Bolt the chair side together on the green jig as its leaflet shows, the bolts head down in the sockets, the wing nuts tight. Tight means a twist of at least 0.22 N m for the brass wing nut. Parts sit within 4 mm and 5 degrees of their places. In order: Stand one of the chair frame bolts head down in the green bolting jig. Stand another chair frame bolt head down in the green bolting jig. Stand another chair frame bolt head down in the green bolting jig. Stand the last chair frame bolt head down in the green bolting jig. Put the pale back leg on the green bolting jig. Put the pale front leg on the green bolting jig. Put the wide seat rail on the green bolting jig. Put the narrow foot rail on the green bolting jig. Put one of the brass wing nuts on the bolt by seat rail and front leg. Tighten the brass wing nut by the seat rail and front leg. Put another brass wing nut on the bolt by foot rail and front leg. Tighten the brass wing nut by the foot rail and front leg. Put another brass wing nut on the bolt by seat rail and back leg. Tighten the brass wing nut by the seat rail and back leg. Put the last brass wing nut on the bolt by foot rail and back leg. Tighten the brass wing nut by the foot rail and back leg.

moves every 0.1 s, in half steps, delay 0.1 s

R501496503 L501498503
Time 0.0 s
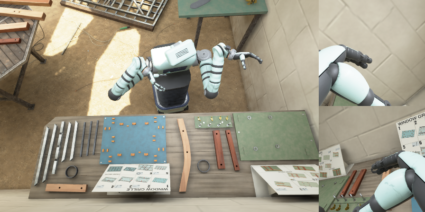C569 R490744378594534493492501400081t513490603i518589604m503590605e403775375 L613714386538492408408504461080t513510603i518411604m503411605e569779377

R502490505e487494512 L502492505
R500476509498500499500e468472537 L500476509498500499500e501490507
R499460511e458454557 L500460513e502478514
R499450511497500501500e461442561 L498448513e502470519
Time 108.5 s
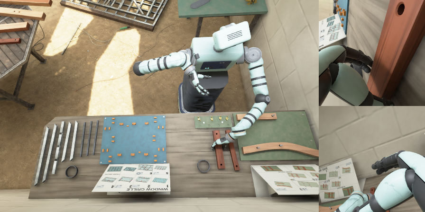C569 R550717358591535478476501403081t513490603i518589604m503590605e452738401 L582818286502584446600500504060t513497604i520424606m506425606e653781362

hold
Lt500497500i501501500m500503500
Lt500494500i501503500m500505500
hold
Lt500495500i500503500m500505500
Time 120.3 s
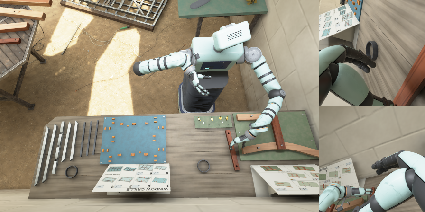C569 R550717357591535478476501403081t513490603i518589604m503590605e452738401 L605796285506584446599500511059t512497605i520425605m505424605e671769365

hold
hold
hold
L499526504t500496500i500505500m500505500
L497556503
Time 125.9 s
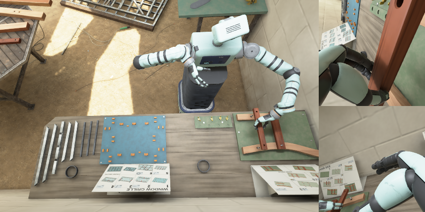C569 R550716370591534478476500403081t513490603i518589604m503590605e451737411 L643789316500583445600500501026t513483604i520443605m505443605e700764399

hold
hold
hold
hold
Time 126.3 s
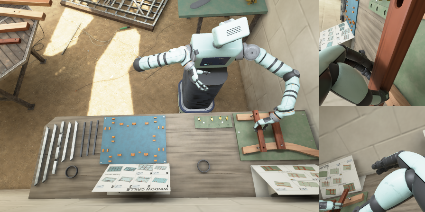C569 R550718365591535478476501403081t513490603i518589604m503590605e451738410 L643791312500584446600500501026t513483604i520443605m505443605e699765398

L501492509498500499500
hold
hold
hold
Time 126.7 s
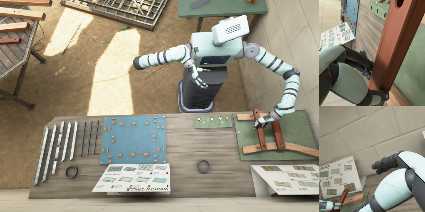C569 R550717367591535478476501403081t513490603i518589604m503590605e451738411 L643790314501584445600500501026t513483604i520443605m505443605e699765399

L501510503
L501522504
L499522504
L499516502
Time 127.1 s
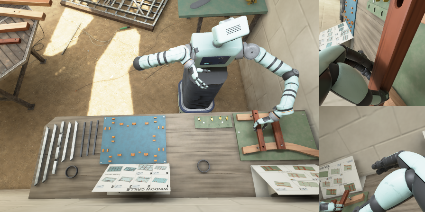C569 R550717367591535478476501403081t513490603i518589604m503590605e451738411 L643794313500584445600500501026t513483604i520443605m505443605e699766399

L500510500
L499504502
hold
hold
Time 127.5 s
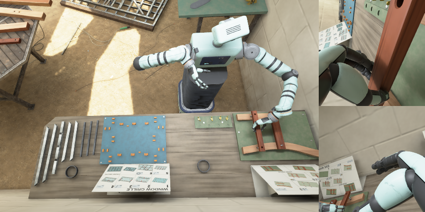C569 R550717367591535478476501403081t513490603i518589604m503590605e451738410 L643797313500584446600500501026t513483604i520443605m505443605e699768399

hold
hold
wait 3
L499494504
hold
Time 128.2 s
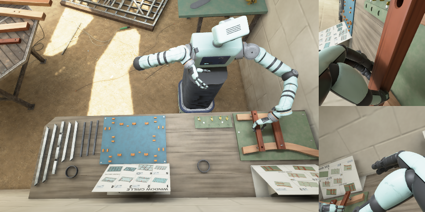C569 R550717367591535478476501403081t513490603i518589604m503590605e451738410 L643797313500584446600500501026t513483604i520443605m505443605e699768399

hold
hold
L499504504
L499510504499502502500
L499508504
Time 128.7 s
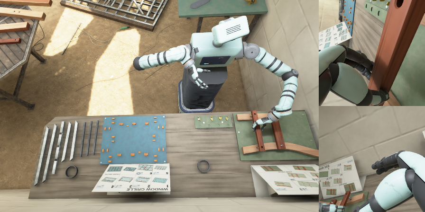C569 R550717367591535478476501403081t513490603i518589604m503590605e451738410 L643797313500584445600500501026t513483604i520443605m505443605e699768399

L499508504
L499506504
L499504502
L499504502
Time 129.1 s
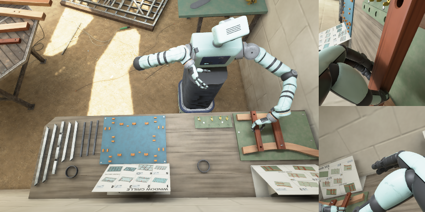C569 R550717367591535478476501403081t513490603i518589604m503590605e451738410 L643800314499584445600501500026t513483604i520443605m505443605e699770400

L499506502
L499508504
L499510504
hold
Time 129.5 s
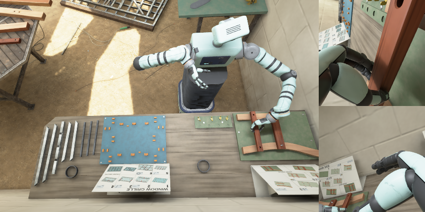C569 R550717367591535478476501403081t513490603i518589604m503590605e451738410 L643802314499584445600501500026t513483604i520443605m505443605e699771400

Lt500480495i499510497m500510496
L499496502
hold
hold
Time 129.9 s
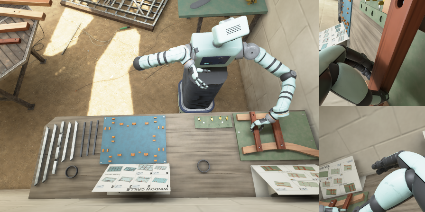C569 R550717367591535478476501403081t513490603i518589604m503590605e451738410 L643803314499584445600501500026t512483604i520443605m506443605e699772400

L501506503
L501516503
L499514502
L499506502
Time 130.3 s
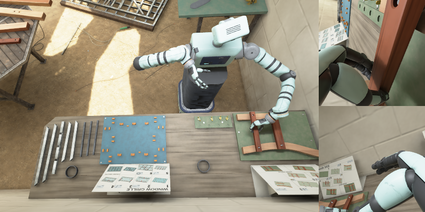C569 R550717367591535478476501403081t513490603i518589604m503590605e451738410 L643805314499584445600501500026t512483604i520443605m506443605e699773400

hold
L499498504
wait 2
Lt501485496i499507498m499507497
Lt500495499i500502499m500503499
Lt500501500i500499500m500499500
Lt500501500i500499500m500499500
Lt500501500i500498500m500498500
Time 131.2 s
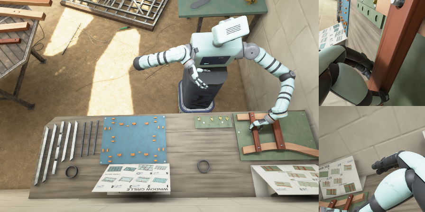C569 R550717367591535478476501403081t513490603i518589604m503590605e451738410 L643807314499584445600501500029t512484604i520442605m506442605e698774400

Lt500502500i500498500m500498500
Lt500505500i500493500m500493500
Lt500507500i500492500m500492500
Lt500503500i500493500
hold
